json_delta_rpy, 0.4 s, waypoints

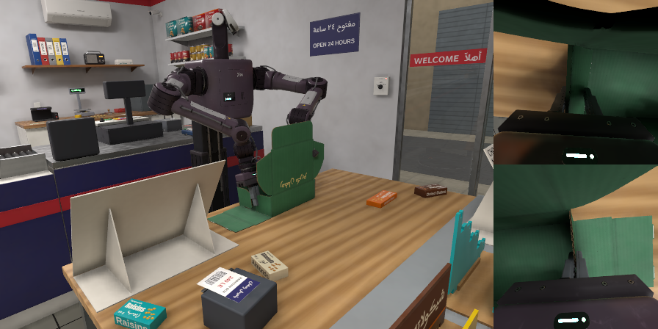R 458 -186 41, 29 0 -96, 1 -100 0, 2. L 443 62 49, 1 -2 -100, 3 -100 2, 32. Base. Camera 1310 -962 493, -73 63 -25, 66 75 -5

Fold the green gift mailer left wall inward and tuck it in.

{"right": {"position": {"x": 0.8, "y": -1.1, "z": -3.1}, "rotation": {"roll": -0.4, "pitch": 0.3, "yaw": -0.3}, "grip": 0.00}, "left": {"position": {"x": -2.3, "y": 5.6, "z": -9.3}, "rotation": {"roll": 0.9, "pitch": 0.6, "yaw": -0.6}, "grip": 0.19}}
